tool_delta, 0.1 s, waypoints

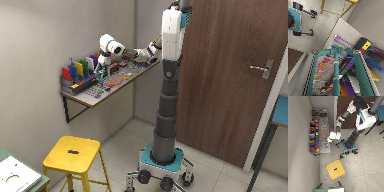R -258 789 1479, -20 97 12, -84 -23 50, 0, tips 0 -3 200, 5 3 200, -4 5 200. Base. Camera 1737, 2 52 85, 100 -4 0

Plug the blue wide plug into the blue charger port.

R479582491497500500535t500523490i472484485m528482484 B500500500
